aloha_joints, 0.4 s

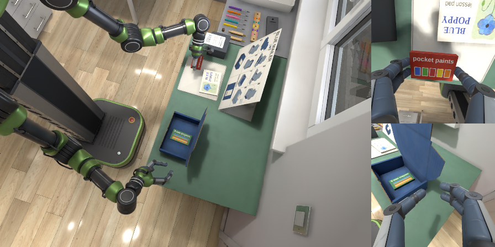R joints 20 6 98 60 -112 15, 570 -199 925, 66 53 -53, 71 -67 20, 27, tips 0 -23 146, 12 22 147, -12 22 147. L joints 32 22 75 38 -112 69, 538 429 832, 5 2 -100, 4 -100 -2, 82, tips 0 49 146, 12 -50 147, -12 -50 147. Torso joints 644. Base. Camera 646 -285 1995, -5 28 -96, 96 29 3
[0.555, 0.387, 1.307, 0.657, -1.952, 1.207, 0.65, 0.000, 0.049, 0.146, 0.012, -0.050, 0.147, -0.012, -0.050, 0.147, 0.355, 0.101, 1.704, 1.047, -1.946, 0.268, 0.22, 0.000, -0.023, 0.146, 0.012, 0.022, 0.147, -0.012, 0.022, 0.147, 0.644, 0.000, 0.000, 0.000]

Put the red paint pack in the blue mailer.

[0.559, 0.353, 1.421, 0.679, -1.956, 1.262, 0.53, 0.000, 0.038, 0.145, 0.012, -0.040, 0.147, -0.012, -0.040, 0.147, 0.355, 0.102, 1.703, 1.047, -1.945, 0.267, 0.22, 0.000, -0.024, 0.146, 0.012, 0.022, 0.147, -0.012, 0.022, 0.146, 0.644, 0.000, 0.000, 0.000]
